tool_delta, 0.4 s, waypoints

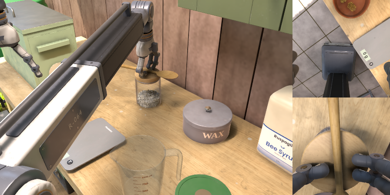R -4 477 941, 6 99 15, 48 -16 86, 30, tips 0 -25 127, 12 22 131, -12 22 130. L -399 355 709, 0 100 0, 100 0 3, 126, tips 0 75 145, 12 -74 147, -12 -74 147. Camera 619, -1 53 85, 100 3 0

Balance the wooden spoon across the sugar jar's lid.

R500499498500500500513t500489505i500503500m500503501 L500500500
